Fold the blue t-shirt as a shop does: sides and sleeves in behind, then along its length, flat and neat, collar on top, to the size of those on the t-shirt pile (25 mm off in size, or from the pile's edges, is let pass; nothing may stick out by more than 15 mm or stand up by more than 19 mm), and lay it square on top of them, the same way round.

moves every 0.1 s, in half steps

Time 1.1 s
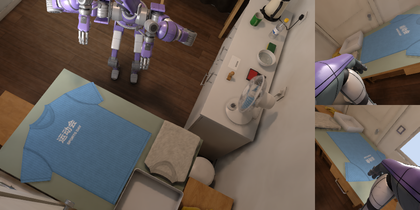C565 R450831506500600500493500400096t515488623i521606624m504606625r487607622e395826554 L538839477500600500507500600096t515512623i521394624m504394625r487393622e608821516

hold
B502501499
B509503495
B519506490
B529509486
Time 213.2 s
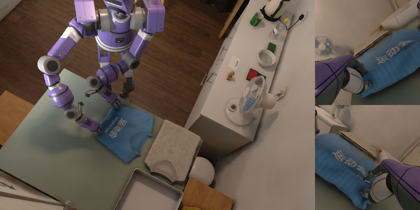C565 R474895375525596488586472458000t520542623i527558625m502556626r487550622e412803431 L496895419526596488414528542003t515446620i521429625m504429625r488431621e520854483

hold
L500500500
hold
hold
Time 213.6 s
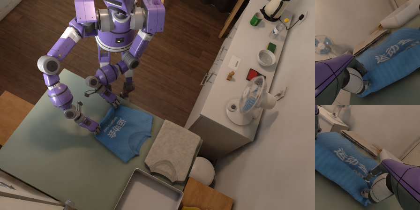C565 R472896375525596488587472458000t520542623i527558625m502556626r487550622e411804431 L495896419525596488414528542003t515446620i521429625m504429625r488431621e519854483

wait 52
R500498500t499525487i493484493m502490495r500503501 L502498501t503483490i499515496m500507498r500499500
R500496500501500502500t496503497i494498498m501505498r499513502 L502496499499500502500t501506500i499504499m500499499r500493501
R500494500t495476502i495519501m501521500r499530501 L502494499501502502500t500533504i500492500m500490500r500487500
R502494499501500502500t496467502i498524500m501525499r500531499 L502494499501502504500t501539504i500487500m500487500r500487500
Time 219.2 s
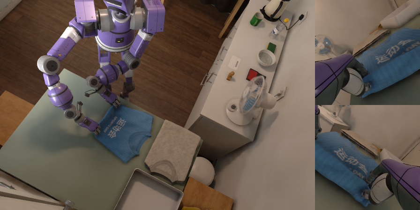C565 R472896376524596489587474458008t517539623i522561625m503562625r486563623e411803431 L495895419524596488414527543012t515455622i521429625m504427624r488425622e520854483

R502494499501500504500t498466501i498526500m501521500 L502496499t500541502i500485501m500488501r500490499
R502494499t499483499i499513499m500512499 L502496499501502502500t500521500i500492500m500494500r500495500
R502494499501500502500t500495500i500504500m500505500 L502494499503502503500t499508499i500498500
R501494498501500502500t500501500 L502494499
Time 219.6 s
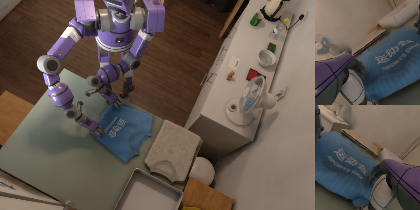C565 R473894375522597489587476458062t515508624i521585625m504584625r487585622e412801430 L496894419522597489414524544062t515492624i521415625m504415625r488415622e522855483

R501494498501500502500 L502494499501500502500t500499500
R500494500501500502500 L502496499501502502500
R502494501501500502500 L502496499501502504500
R504492499501500502500 L504492499501502504500
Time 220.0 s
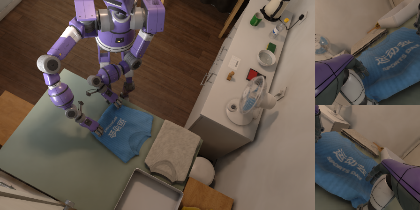C565 R473893375520598490588478457060t515510624i521585626m504585625r487585622e413799430 L496893419519598490413522545061t515491624i521415625m504415625r488415622e523855483

R509480496501500502500 L509480496501506502500e509508506
R514464493 L514466493501510502500e512510511
R514458493 L517460492501512502500e514508510
R515456491 L519458492501512502500e515506506
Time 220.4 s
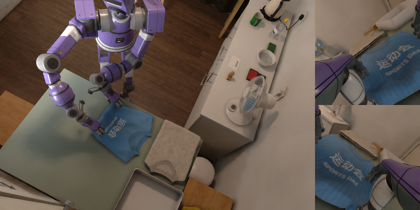C565 R475887374519598491588479457060t515510624i521585626m504585625r487585622e414793428 L498887418516598490416519550061t515491624i521415625m504415625r488415622e525857485

R515458491 L519460492501514502500e515506504
R517458492 L519460490501514502500e514506502
R520462489500502500500 L522462487502510501500e516502496
R522466485 L526466486500508500500e517500492
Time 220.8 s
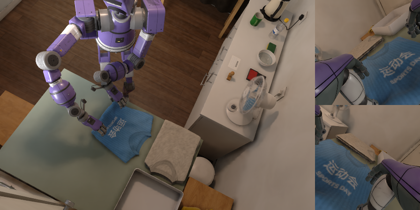C565 R479878372519598491588479457060t515510624i521585626m504585625r487585622e415786427 L503878416514598490421517558061t515491624i521415625m504415625r488415622e528858485

R521468483500504500500 L527468484500508500500e519500492
R522468481500504500500 L529470485500508500500
R523468481500504500500 L527468484500508500500
R521470483500504500500 L526468486500508500500
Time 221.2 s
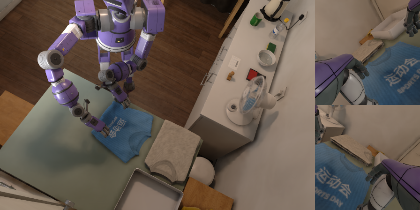C565 R483872368519598490587479455060t515510624i521585626m504585625r487585622e420781426 L508872412513599489424517563061t515491624i521415625m504415625r488415622e532857483

R521470483500504500500 L529468485501508498500
R522468481500504500500 L529470485501508498500
R523468481500504500500 L527468484500508500500
R523468481500504500500 L527468484500508500500
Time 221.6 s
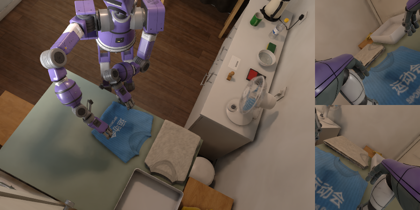C565 R487866365518598490585479452060t515510624i521585626m504585625r487585622e424776425 L514866410513598488428518567061t515491624i521415625m504415625r488415622e537857480

R521468483500504500500 L526468486500508500500
R519470484500504500500 L526472486498506499500
R513480489 L519482490
L507494496500502500500
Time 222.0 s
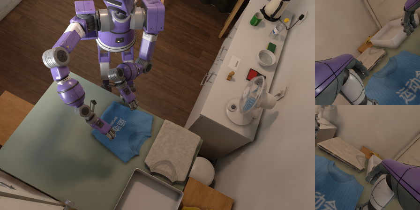C565 R492859361518598490584479450060t515510624i521585626m504585625r487585622e427773424 L519859407512598487431518570061t515491624i521415625m504415625r488415622e540855477

L500498500
hold
hold
B502503498
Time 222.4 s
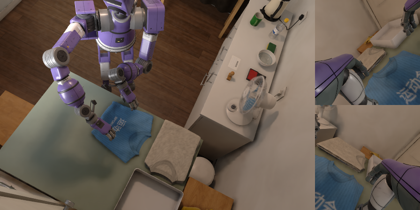C565 R492859361518598489584479450060t515510624i521585626m504585625r487585622e427773424 L519859407512598487431518571061t515491624i521415625m504415625r488415622e540855477

B505507494
B508512489
L502502499 B511518485
B515523481
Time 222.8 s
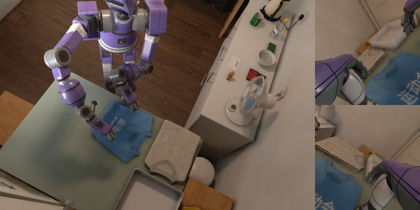C565 R492859360518598489582479448060t515510624i521585626m504585625r487585622e430773424 L521859404512598487433518572061t515491624i521415625m504415625r488415622e545855474

B518526478
B520529475
B522533472
B523535470
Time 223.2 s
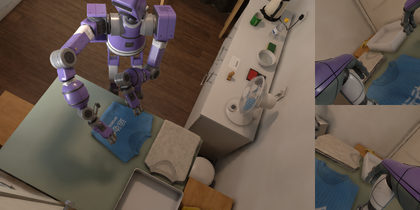C565 R495859355517598488578479442060t515510624i521585626m504585625r487585622e437773424 L527859397511598486439518577061t515491624i521415625m504415625r488415622e555855465

B525536469
B525537469
B525537469
B525536469
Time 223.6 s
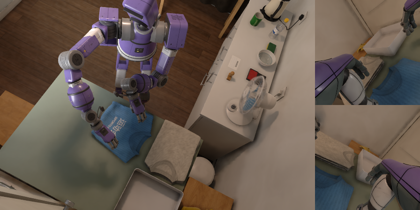C565 R498859349516598486573479435060t515510624i521585626m504585625r487585622e446773423 L533859388510598485446518582061t515491624i521415625m504415625r488415622e567855453

B524535470
B523534471
B521531474
B518527477
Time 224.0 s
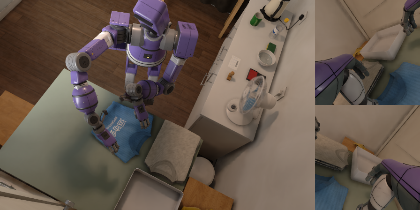C565 R500859343514598485567479429060t515510624i521585626m504585625r487585622e454773421 L538859379508598485453518587061t515491624i521415625m504415625r488415622e578855441

B515523480
B512518484
B509514488
B506509493
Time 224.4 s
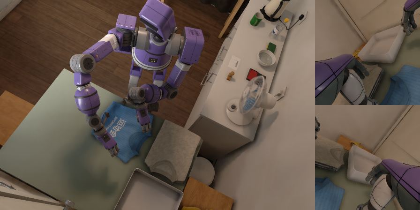C565 R500859339514598484564479426060t515510624i521585626m504585625r487585622e459773420 L541859373508598484458518589061t515491624i521415625m504415625r488415622e583855434

hold
hold
hold
hold
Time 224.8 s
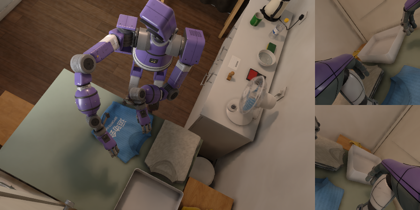C565 R500859339514598484563479425060t515510624i521585626m504585625r487585622e459773419 L540859373508598484458518589061t515491624i521415625m504415625r488415622e584855433

hold
hold
hold
hold
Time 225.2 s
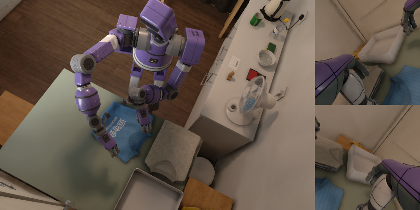C565 R500859339514598484563479425060t515510624i521585626m504585625r487585622e459773419 L541859373508598484458518589061t515491624i521415625m504415625r488415622e584855433

L509498506498514499500t500499500i500501500m500501500r500501500e531504493
L518496511498528499500m500500501e559506488
L524496512498536501500t500494500i500503500m500501500e568510493
L522494512498536501500t500499500i500501500m500502500r500501500e561510503
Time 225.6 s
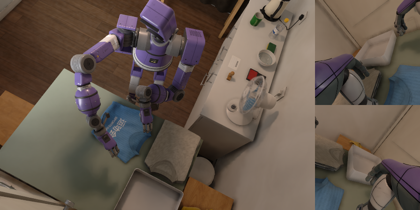C565 R500859339514598484563479425060t515510624i521585626m504585625r487585622e459773419 L544859375504598481476519595057t515488624i521417625m504416625r488416622e593857432

L521496514498534501500t500496500i500503500r500501500e558510509
L521494514498534501500t500501500i500501500r500502500e560506509
L522496512498534499500
L522494510498534499500t500501500m500501500
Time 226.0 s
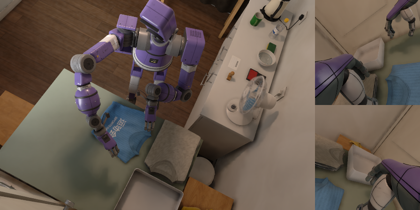C565 R500859339514598484563479425060t515510624i521585626m504585625r487585622e459773419 L548857377499598479501521598055t515488624i521419625m504417625r488417622e606858433

L522496512498534501500
L522496512498534501500m499500500r500501500
L521496514498536501500t500499500m500501500
L522494512498534499500m500500501r500501500
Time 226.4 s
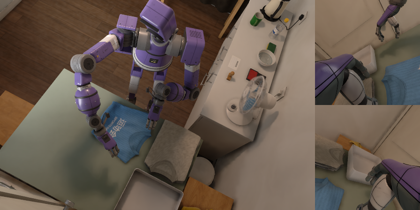C565 R500859339514598484563479425060t515510624i521585626m504585625r487585622e459773419 L552856380493597478525523594054t515488624i521419625m504418625r488418622e619858436

L522494512498534499500t500495500i500503500m500501500
L522496512498536501500t500499500i500502500m500502500r500501500
L522496512498536501500t500495500i500503500
L522494512498534501500t500501500i500501500m500502500r500502500
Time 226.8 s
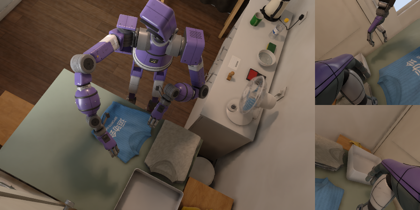C565 R500859339514598484563479425060t515510624i521585626m504585625r487585622e459773419 L557855383487597479548525584049t515484624i521421625m504420625r488419622e633854438

L522496512498534501500e569464505
L520496511498534501500t500501500m500501500e569460505
L516496508499536502500e561460505
L511498507499538504500r500501500e550462505
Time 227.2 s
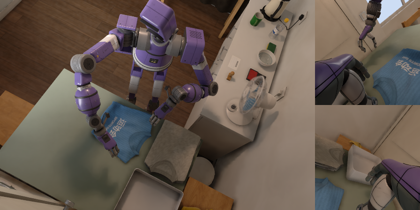C565 R500859339514598484563479425060t515510624i521585626m504585625r487585622e459773419 L560854385481596481568526568049t515485624i521421625m504421625r488420622e646846440

L505502505498536506500m500501500e545464503
L505502505500536506500m500501500r500501500
L505500505500536506500t500495500i500503500m500501500
L507500506498538506500t500498500i500502500m500501500r500501500
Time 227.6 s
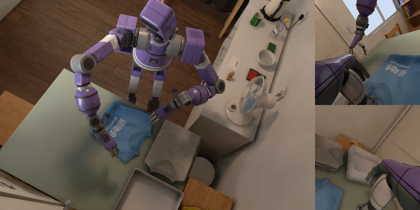C565 R500859339514598484563479425060t515510624i521585626m504585625r487585622e459773419 L561854386473595487582530548046t515483624i521423625m504422625r488421622e655839440

L505500505498538506500t500495500i500503500m500502500
L505500505500538506500t500501500i500501500r500502500
L505500505500536506500t500501500m500501500
L505500505498536506500t500501500
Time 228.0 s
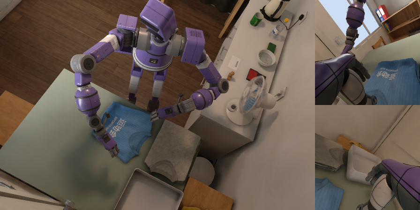C565 R500859339514598484563479425060t515510624i521585626m504585625r487585622e459773419 L562854388467594494591534524044t515483624i521424625m504424625r488423622e658833438

L505500505498536506500
L503500505498538506500r500501500
L503500505498538506500t500495500i500502500m500502500
L503500505498538506500t500499500i500501500
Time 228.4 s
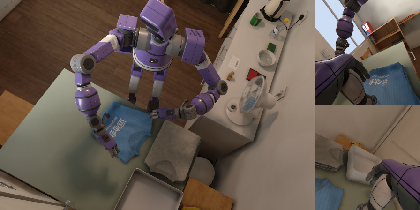C565 R500859339514598484563479425060t515510624i521585626m504585625r487585622e459773419 L562854389462593502593538499041t515481624i521425625m504424625r488424622e656834434

L505502505498536506500t500495500i500503500
L505502505498536506500t499500500i501500500r500501500
L504500507499538504500t500501500
L503498505499536504500t500502500i500499500
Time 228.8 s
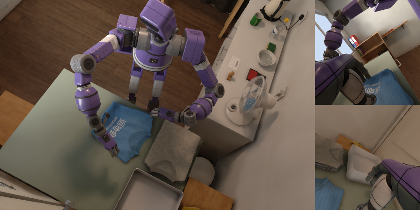C565 R500859339514598484563479425060t515510624i521585626m504585625r487585622e459773419 L563854391460591512587541473040t515480624i521426625m504425625r488425622e651835429

L501500502501522504500
hold
hold
hold
hold
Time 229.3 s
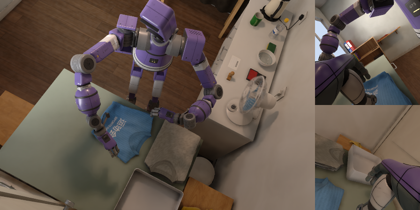C565 R500859339514598484563479425060t515510624i521585626m504585625r487585622e459773419 L563854391460590515584543468040t515481624i521425625m504425625r488425622e648836427

R502500501
R506500500501502496500
R513500499503506490500
R519500499505508487500
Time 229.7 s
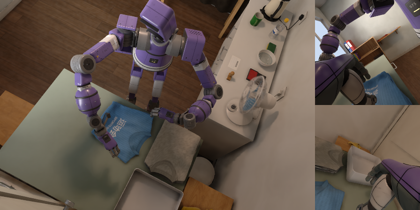C565 R502859339517597485560478423060t515510624i521585626m504585625r487585622e459774419 L563854391460590515585543468040t515481624i521425625m504425625r488425622e648836427

R527500499506510483500
R533498498508512477500
R537498499511516474500
R542496498514518469500e503514495
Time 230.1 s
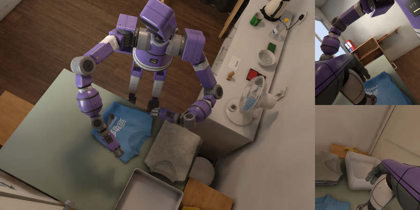C565 R510859339532594490548474416060t515510624i521585626m504585625r487585622e459777419 L563854391460590515585543468040t515481624i521425625m504425625r488425622e648836427

R546492497515520465500e503516495
R548492498518522461500e501522496
R552488497521526458500e499526498
R553490495524528455500e499532498
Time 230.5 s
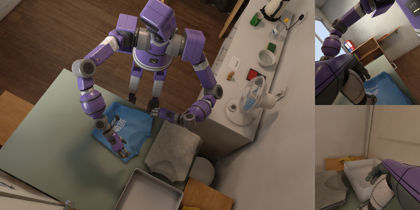C565 R521856339556582495526477406060t515510624i521585626m504585625r487585622e460781418 L563854391460590515585543468040t515481624i521425625m504425625r488425622e648835427

R551486495525530451500e499534498
R550482492529532445500
R546482491533532443500
R542482490538534440500e501538498
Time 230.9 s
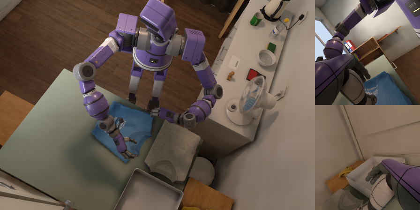C565 R533852337583556495497495400060t515510624i521585626m504585625r487585622e459788417 L563854391460590515585543468040t515481624i521425625m504425625r488425622e648835427

R538480487541534438500e500536500
R533480486543536437500e499540502
R524482486546536433500e499544504
R519484484552536429500e500544506
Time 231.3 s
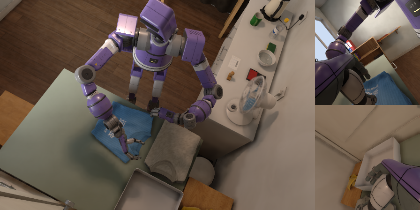C565 R539846334597516483478533408060t515510624i521585626m504585625r487585622e459796417 L563854391460590515585543468040t515481624i521425625m504425625r488425622e648836427

R512490485554536429500e500546508
R508492484556536426500e499546510
R501498488556534426500e499546510
R495502488559534424500e499544512
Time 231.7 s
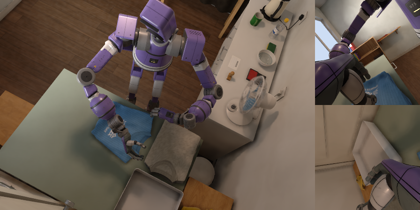C565 R540843330587477457489577437060t515510624i521585626m504585625r487585622e459806419 L563854391460590515585543468040t515481624i521425625m504425625r488425622e648836427

R490504489559532422500e500542516
R488510491562532421500e499544518
R486512492562530421500e499544520
R481520495562530421500e499544520
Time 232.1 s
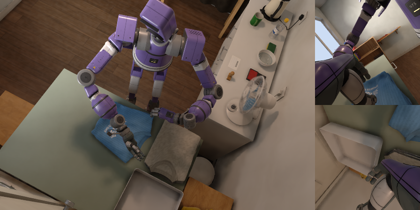C565 R536845327555463425529592476060t515510624i521585626m504585625r487585622e459815423 L563854391460590515585543468040t515481624i521425625m504425625r488425622e648836427

R476518496560530420500e498538522
R470518494557530424500e499532520
R464520489556532426500e500526516
R458524485557536430500e499520510
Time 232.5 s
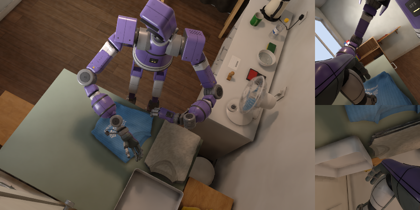C565 R528850324518480404573569499060t515510624i521585626m504585625r487585622e459822427 L563854391460590515585543468040t515481624i521425625m504425625r488425622e648835427

R455528482555538438500e501510504
R451530483553538446500
R451530483554538452500e502492494 L500498500
R450536487555540456500e503488490
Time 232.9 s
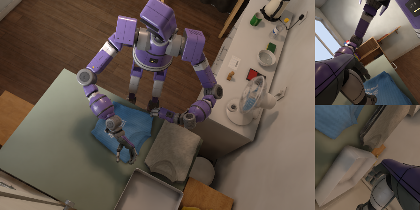C565 R517858320489518402593537496060t515510624i521585626m504585625r487585622e459822427 L563854391460590515585543468040t515481624i521425625m504425625r488425622e648835427

R454534492555538463500e504482486
R457528497554536467500e503474482
R466524506554532468500e503472482
R474518512553530470500e503470482
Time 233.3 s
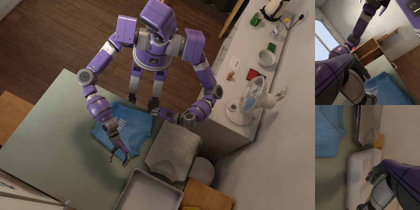C565 R508865321475557422597518482060t515510624i521585626m504585625r487585622e460818424 L563854391460590515585543468040t515481624i521425625m504425625r488425622e648836427

R481508518551526472500e502470484
R488502522548524473500e502472486
R496496524544520472500e504472486
R504492526542518474500e503474488
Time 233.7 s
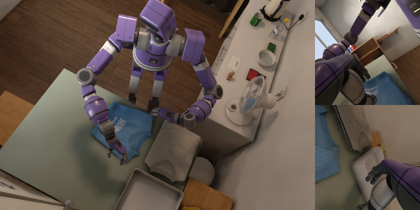C565 R506866327479584450595507471060t515510624i521585626m504585625r487585622e460812421 L563854391460590515585543468040t515481624i521425625m504425625r488425622e648836427

R508484527538516475500e503474488
R510480525535514476500e503478490
R512476524531510477500e504478491
R513476522530508479500e504482491
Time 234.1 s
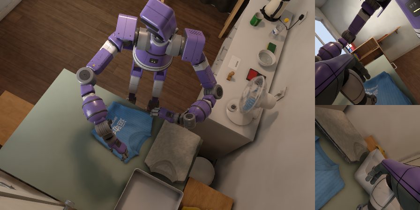C565 R509863333491596474593499463060t515510624i521585626m504585625r487585622e461807419 L563854391460590515585543468040t515481624i521425625m504425625r488425622e648836427

R514472518526506480500e502482492
R512476518523506481500e502486494
R511474515519504484500e501484496
R509478513516504488500e502488499
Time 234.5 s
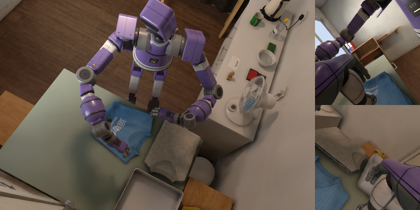C565 R512857337502599490591494459060t515510624i521585626m504585625r487585622e461803418 L563854391460590515585543468040t515481624i521425625m504425625r488425622e648836427

R510482511513502489500e501492498
R506484508508502492500e501492498
R503492505505502495500
R501492502503500497500
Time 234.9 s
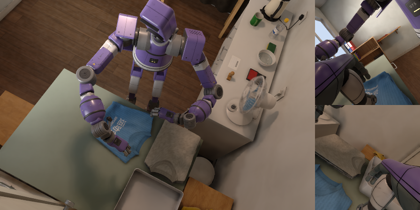C565 R513854339507600496590491457060t515510624i521585626m504585625r487585622e461802417 L563854391460590515585543468040t515481624i521425625m504425625r488425622e648835427

hold
hold
hold
R502510501e500520500 L500508500e498512499
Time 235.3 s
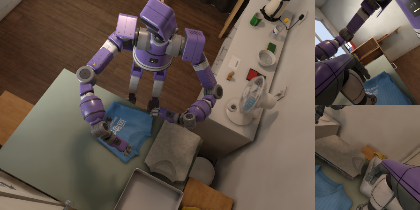C565 R513854339508600496590491457060t515510624i521585626m504585625r487585622e461802417 L563854391460590515585543468040t515481624i521425625m504425625r488425622e648835427

R502530501502500501500e498556499 L499526502501500498500e494536500
R499550502504500499500e497588497 L499544502502500499500e492560500
R498554499e494598498 L499550502e492570500
R498556499e498600499 L500556500e492572500
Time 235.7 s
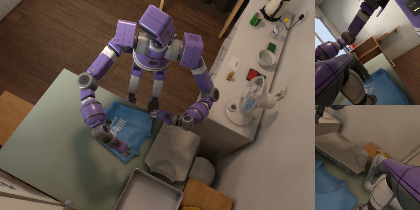C565 R513865339508600498590492457060t515510624i521585626m504585625r487585622e461817417 L563864392460590516585543469040t515481624i521425625m504425625r488425622e647846428

R500546500e498586499 L500548500e494564498
R501538498e499570498 L501540498e497554497
R500536500e499564498 L500536500e497552495
R502538501e501566498 L500540500e497552495
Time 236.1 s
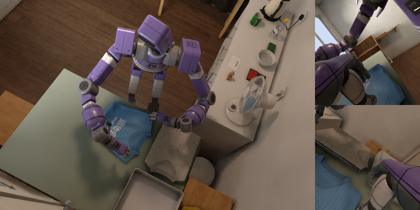C565 R513874340508600498590492457060t515510624i521585626m504585625r487585622e461834417 L563873392460590516585543469040t515481624i521425625m504425625r488425622e646859427

R501534498e501564498 L500536500e499550496
R501536498498500501500e503566497 L500538500e497552497
R501534498e505566497 L501536498498500499500e497552497
R500524500e507562496 L501528498e498546493
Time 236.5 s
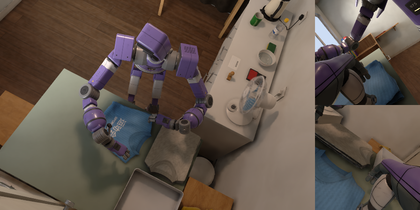C565 R513881339508600497590492457060t515510624i521585626m504585625r487585622e461848416 L563881391461591515585542468040t515481624i521425625m504425625r488425622e646870427

R500510500e509544496 Le498530493
R500500500498500499500e507520498 L498502499
hold
L500502500
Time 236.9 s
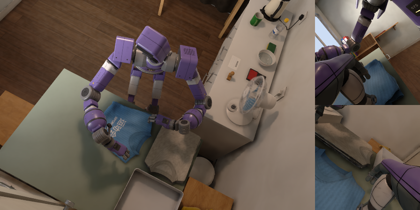C565 R513881339508600496590491457060t515510624i521585626m504585625r487585622e462854416 L563882391461591515585542468040t515481624i521425625m504425625r488425622e645873426

hold
Rt500501500m500499500r500499500 Lt500499500i500501500m500501500r500501500
R502506499501500502500t500503500 L502506501501498504500
R507514496t500501500 L502514499501496511500
